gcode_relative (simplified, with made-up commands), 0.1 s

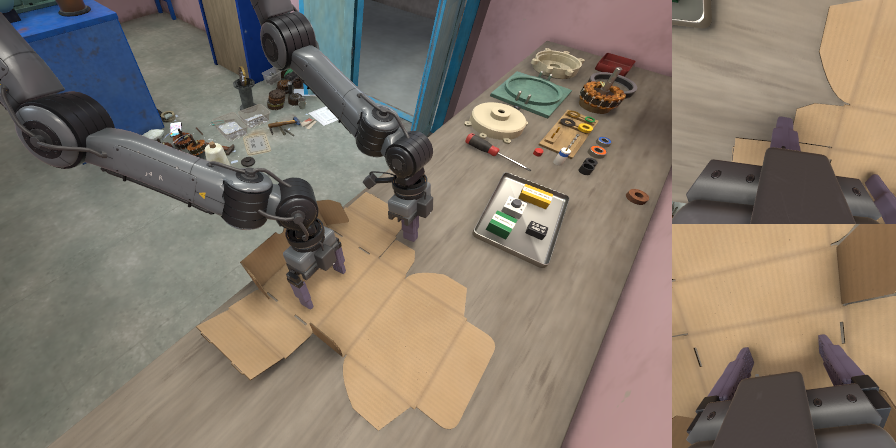R 580 -23 798, 28 2 -96, 7 -100 0, 94. L 640 202 807, 23 1 -97, 6 -100 0, 0. Base. Camera 827 -270 1409, -42 48 -77, 74 68 2

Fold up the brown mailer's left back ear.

T1 G91 G1 X0.0 Y0.0 Z0.0 A0.0 B0.0 C0.0 S94.0
